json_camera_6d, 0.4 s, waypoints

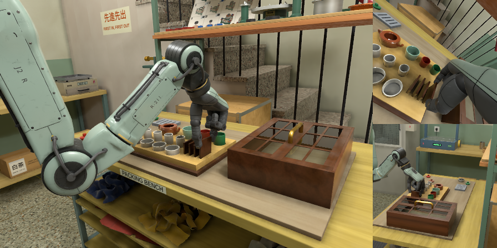R 58 44 740, 0 97 24, 63 -18 75, 32, tips 19 21 148, 20 90 150, 8 54 77, -13 51 68. Base. Camera 351, -5 -96 -29
{"arm": {"position": [0.058, 0.044, 0.740], "rotation": [-0.774, -0.152, 0.614, 0.633, -0.184, 0.752], "gripper": 0.032, "thumb": [0.019, 0.021, 0.148], "index": [0.020, 0.090, 0.150], "middle": [0.008, 0.054, 0.077], "ring": [-0.013, 0.051, 0.068]}, "base": [0.000, 0.000, 0.000]}

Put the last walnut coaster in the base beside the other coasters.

{"arm": {"position": [0.056, 0.049, 0.739], "rotation": [-0.775, -0.147, 0.615, 0.630, -0.256, 0.733], "gripper": 0.017, "thumb": [0.020, 0.030, 0.147], "index": [0.021, 0.082, 0.149], "middle": [0.008, 0.054, 0.078], "ring": [-0.013, 0.051, 0.068]}, "base": [0.000, 0.000, 0.000]}
